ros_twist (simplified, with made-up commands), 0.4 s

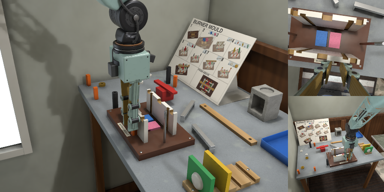R 874 15 77, 0 0 -100, 1 -100 0, 28. Base. Camera 580 -729 571, 37 81 -45, 91 -41 0

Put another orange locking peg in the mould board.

twist: {linear: {x: -0.001, y: 0.000, z: 0.129}, angular: {x: 0.00, y: 0.00, z: 0.00}}
gripper: {position: 0.028}
cmd_vel: {linear: {x: 0.000, y: 0.000}, angular: {z: 0.000}}
